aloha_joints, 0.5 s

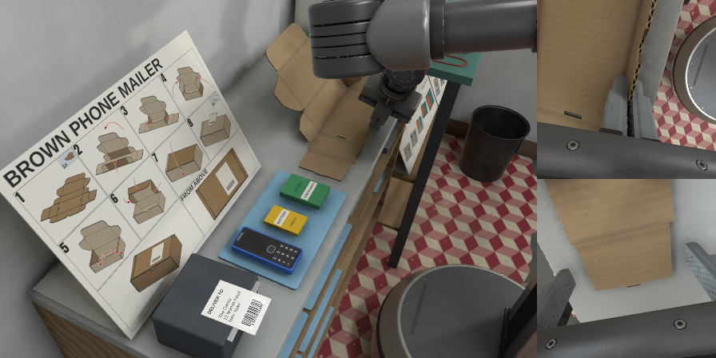R joints 79 29 -105 102 -71 -13 73, 472 -195 884, 0 3 -100, 100 -1 0, 110. L joints 76 14 -110 113 -57 -35 88, 417 31 878, 21 -26 -94, -98 1 -22, 3. Torso joints 831. Base. Camera 281 895 1524, 29 -65 -70, -90 -43 2
[1.331, 0.244, -1.920, 1.970, -0.997, -0.603, 1.534, 0.02, 1.383, 0.499, -1.831, 1.778, -1.232, -0.225, 1.271, 1.00, 0.831, 0.000, 0.000, 0.000]

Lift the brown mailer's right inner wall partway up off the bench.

[1.328, 0.245, -1.920, 1.958, -0.995, -0.588, 1.527, 0.00, 1.395, 0.501, -1.849, 1.769, -1.248, -0.219, 1.268, 1.00, 0.829, 0.000, 0.000, 0.000]
